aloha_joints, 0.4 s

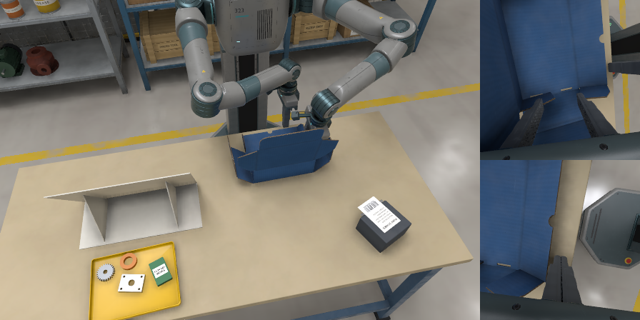R joints 79 4 -99 119 -109 89 26, 392 79 39, 7 0 -100, -100 -1 -7, 0. L joints 94 27 -107 96 106 -80 -25, 559 121 92, -24 -1 -97, -97 -1 24, 65. Torso joints 697. Base. Camera 1367 -257 1068, -62 9 -78, 18 98 -4
[1.647, 0.480, -1.871, 1.673, 1.845, -1.395, -0.438, 0.51, 1.375, 0.070, -1.730, 2.077, -1.894, 1.549, 0.447, 0.00, 0.697, 0.000, 0.000, 0.000]

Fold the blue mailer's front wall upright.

[1.632, 0.474, -1.873, 1.649, 1.861, -1.403, -0.459, 0.51, 1.409, 0.060, -1.747, 2.076, -1.974, 1.573, 0.470, 0.04, 0.697, 0.000, 0.000, 0.000]
